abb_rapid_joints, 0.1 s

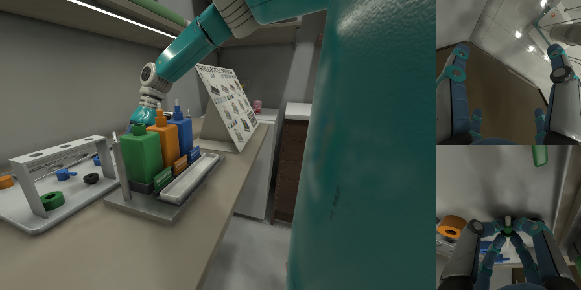R joints 90 60 -121 63 -27 54 44, 559 -371 25, 6 40 -92, -61 74 28, 15, tips 0 -16 123, 15 0 124, 0 12 122, -14 0 123. L joints 84 96 -58 114 -66 103 -48, 358 397 277, 0 0 -100, 0 -100 0, 126, tips 0 73 123, 73 0 123, 0 -73 123, -73 0 123. Torso joints 477. Base. Head -60 20. Camera 123 -80 221, 47 -81 -35, -86 -51 0
T_ROB_R: MoveAbsJ [89.8,59.6,-121.2,63.3,-27.2,54.0,44.1], vmax, fine, tool0;
T_ROB_R: g_MoveTo 15.0;
T_ROB_R: Set_thumb [0.0,-16.2,123.2];
T_ROB_R: Set_index [14.5,0.0,123.6];
T_ROB_R: Set_middle [0.0,12.2,122.5];
T_ROB_R: Set_ring [-14.0,0.0,122.5];
T_ROB_L: MoveAbsJ [84.4,95.7,-58.1,113.9,-66.2,102.9,-48.3], vmax, fine, tool0;
T_ROB_L: g_MoveTo 126.1;
T_ROB_L: Set_thumb [0.0,72.7,123.1];
T_ROB_L: Set_index [72.8,0.0,123.1];
T_ROB_L: Set_middle [0.0,-72.8,123.1];
T_ROB_L: Set_ring [-72.8,0.0,123.1];
Set_torso [477.1];
Set_base [0.0,0.0,0.0];
Set_head [-59.5,20.5];

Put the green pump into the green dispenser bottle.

T_ROB_R: MoveAbsJ [89.7,59.4,-121.4,63.1,-27.4,54.0,44.2], vmax, fine, tool0;
T_ROB_R: g_MoveTo 0.1;
T_ROB_R: Set_thumb [0.0,-5.5,117.5];
T_ROB_R: Set_index [-2.0,0.0,114.8];
T_ROB_R: Set_middle [0.0,-2.6,114.2];
T_ROB_R: Set_ring [0.8,0.0,114.8];
T_ROB_L: MoveAbsJ [84.5,95.6,-58.1,113.8,-66.3,103.0,-48.3], vmax, fine, tool0;
